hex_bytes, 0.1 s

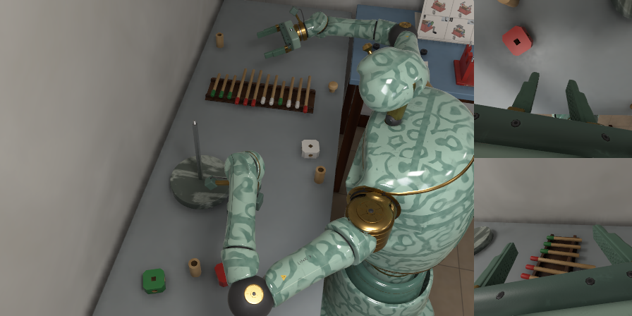R 87 1041 1381, -95 26 -18, -19 0 98, 110. L 9 1050 659, 0 100 0, 41 0 91, 40. Base. Camera 1232, -1 77 63, 100 1 0

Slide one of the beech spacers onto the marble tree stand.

800800800800800800000800800800800800800A2183E7F47D5
